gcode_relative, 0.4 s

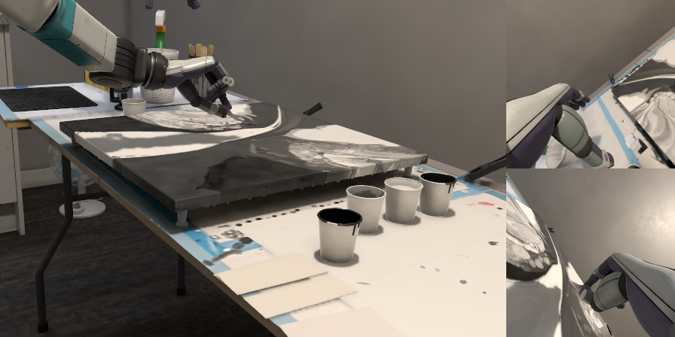R 532 -407 113, 60 -32 -74, 80 15 58, 0, tips 21 40 122, 21 54 121, 6 37 87, -9 32 78, -18 32 70. L 591 -71 277, 0 0 -100, -100 0 0, 93, tips 15 10 122, 21 -103 119, 4 -105 123, -13 -106 119, -28 -102 98. Camera -35 -1363 349, 53 79 -30, 84 -54 4

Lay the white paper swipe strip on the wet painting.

T1 G91 G1 X6.6 Y10.7 Z-27.4
T2 G91 G1 X0.0 Y1.2 Z0.1 A0.0 B0.0 C0.1 S93.1
